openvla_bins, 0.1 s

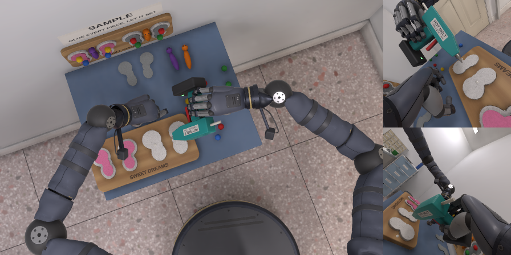R 15 -48 1249, -71 5 70, -69 13 -71, 22, tips 15 26 125, 21 64 125, 4 63 125, -12 62 122, -28 60 109. L -127 -27 1353, -1 8 100, -94 34 -4, 19, tips 17 -24 107, 17 -72 108, 7 -43 74, -10 -40 66, -22 -39 59. Base. Camera 2164, 0 -14 -99

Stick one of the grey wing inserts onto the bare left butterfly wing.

140 123 127 128 128 128 18 128 128 128 128 128 128 128 128 128 128 128 128 128 128 128 121 112 131 138 124 129 50 128 128 128 128 128 128 128 128 128 128 128 128 128 128 128 128 128 128
